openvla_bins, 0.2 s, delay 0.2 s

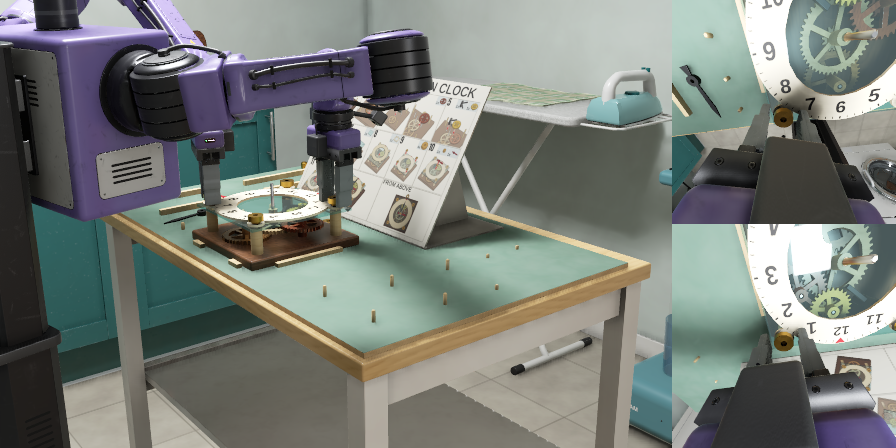R -1 -48 1507, 3 95 30, -59 -22 77, 39. L -224 -53 1546, 3 95 30, 26 29 -92, 39. Base. Camera 501, -2 -95 -30

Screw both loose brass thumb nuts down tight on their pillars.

128 128 128 128 122 127 3 128 128 128 128 123 126 8 128 128 128
